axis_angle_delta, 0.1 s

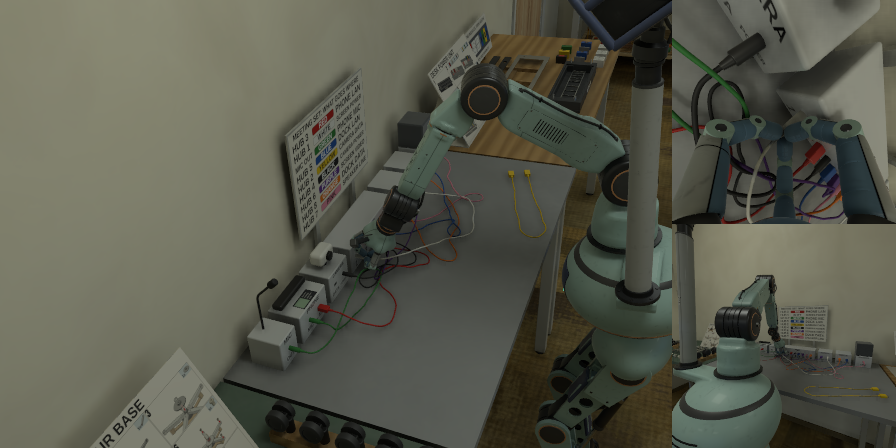R 601 105 844, 49 -12 -86, 38 -86 34, 5, tips 0 -11 132, 8 5 130, -9 6 132. Base. Camera -65 1486 1977, 40 -73 -55, -90 -42 -9

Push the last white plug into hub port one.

position: 0.0 0.0 0.0; gripper: 1.9; thumb: 0.0 -0.6 0.1; index: 0.7 0.4 0.3; middle: -0.6 0.2 0.0
base: 0.0 0.0 0.0
